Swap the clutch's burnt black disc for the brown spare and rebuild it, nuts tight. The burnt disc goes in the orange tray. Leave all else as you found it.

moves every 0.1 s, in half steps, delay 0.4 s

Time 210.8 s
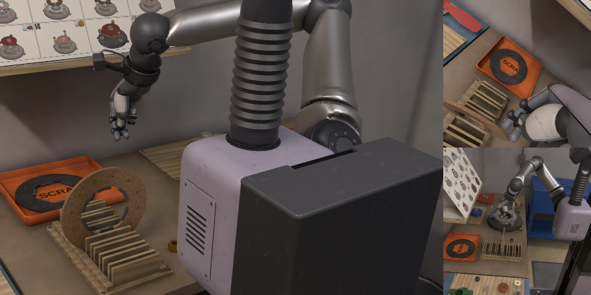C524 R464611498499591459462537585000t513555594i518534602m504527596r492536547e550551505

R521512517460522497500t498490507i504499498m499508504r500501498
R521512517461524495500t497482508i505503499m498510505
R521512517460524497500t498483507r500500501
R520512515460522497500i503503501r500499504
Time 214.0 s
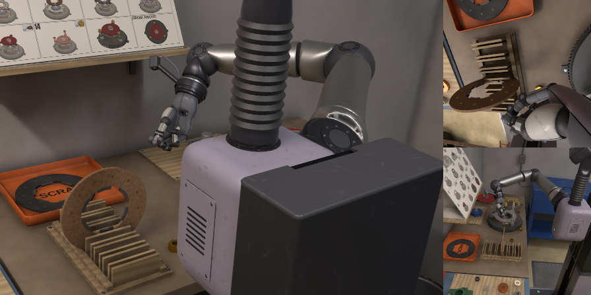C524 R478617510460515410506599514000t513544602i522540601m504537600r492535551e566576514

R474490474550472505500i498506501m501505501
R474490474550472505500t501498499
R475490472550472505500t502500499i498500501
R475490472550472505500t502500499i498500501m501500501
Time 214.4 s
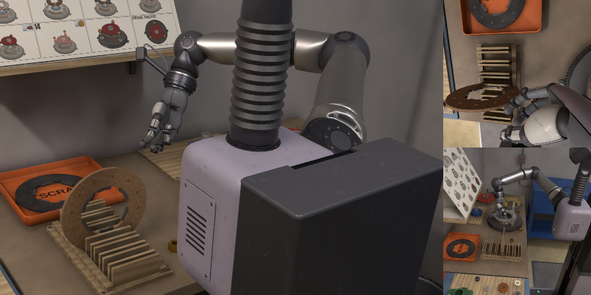C524 R475616507473538411499592539021t508523607i525556603m503556603r492534555e562570513

R476490470550472505500
R476490470550472505500t501500499
R476490470550472505500t501500499i499499500e460468488
R476490470550472505500t501500499
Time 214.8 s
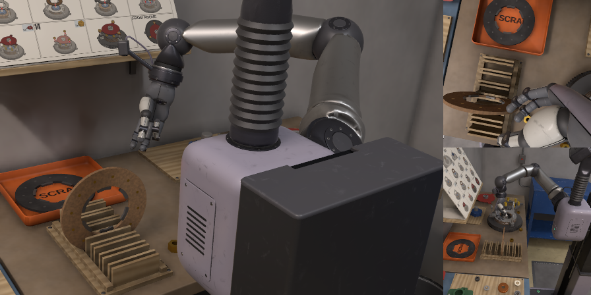C524 R471615503486562423487576564024t510521606i522558604m505558604r492534555e557563511

R476492470548472505500
R476492468548472505500t501500500
R476492468550472505500t502500500i499500501m500500501
R474492468550472505500t501500500
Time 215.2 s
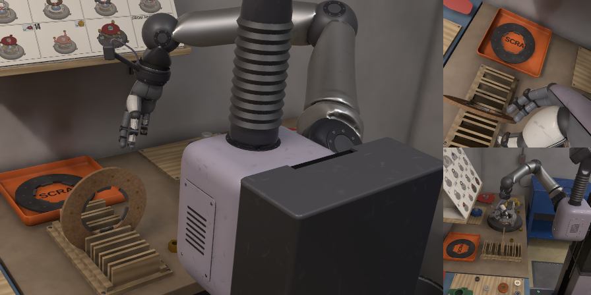C524 R467614499496582443472553580024t511521605i521558605m505558604r492534555e553556508

R476494468550472505500e455470473
R476498468548472505500e455474473
R478506469545474506500e454478475
R484524476533480503500e457488484
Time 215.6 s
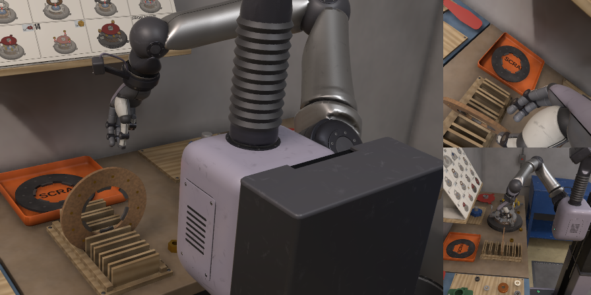C524 R462613496500595470457527586024t512521605i520558605m505558605r492534555e547548503

R492540484521488502500e460502497
R497536492
hold
hold
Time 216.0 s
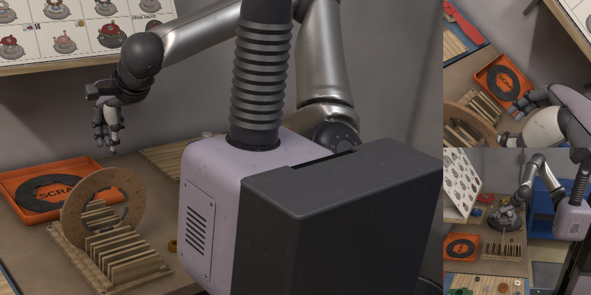C524 R459614492500600496443503582024t512521605i520558606m505558605r492534555e541543497

hold
hold
R501518498
R501536498500502500500
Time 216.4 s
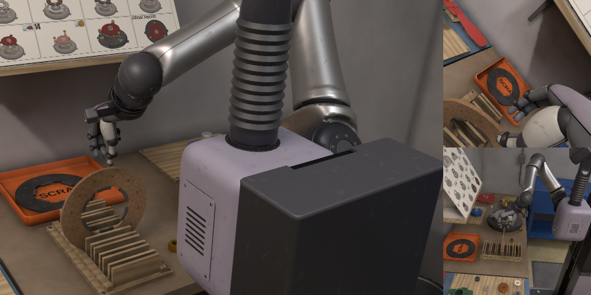C524 R458618492500600500441500581024t512521605i520558606m505558605r492534555e538543497

R501548498
R501548498
R502532496
hold
hold
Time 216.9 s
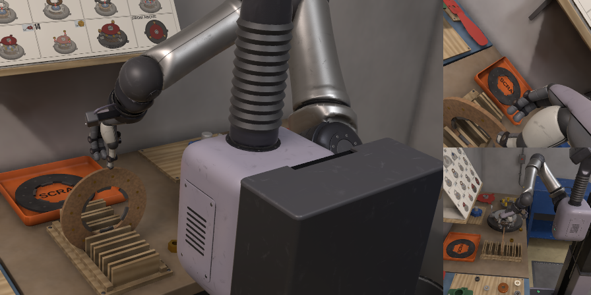C524 R458622492500600500442500581024t512521605i520558606m505558605r492534555e536544497

Rt500505500i500495500m500495500
Rt500506500i500494500
Rt500506500i500494500m500494500
Rt500506500i500494500m500494500
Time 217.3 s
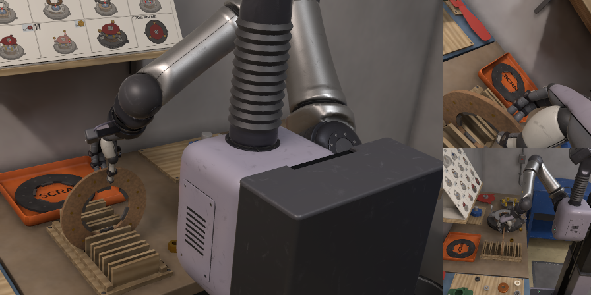C524 R458627492500600500442500581024t512521605i520558606m505558605r492534555e534545498

Rt500506500i500494500m500494500
Rt500506500i500493500m500494500
Rt500506500i500493500m500494500
Rt500503499i499497499m500499499
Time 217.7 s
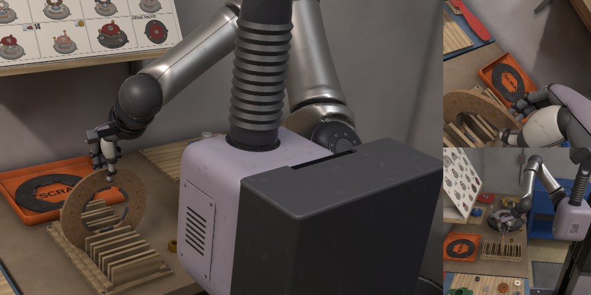C524 R458627492500600500442500581012t512527605i520551606m505552606r492534555e534545498

Rt503523489i497488494m499490494r500500499
Rt507541473i495480488m498482487r500500498
Rt510548458i493474482m498476482r500500497
Rt510546460
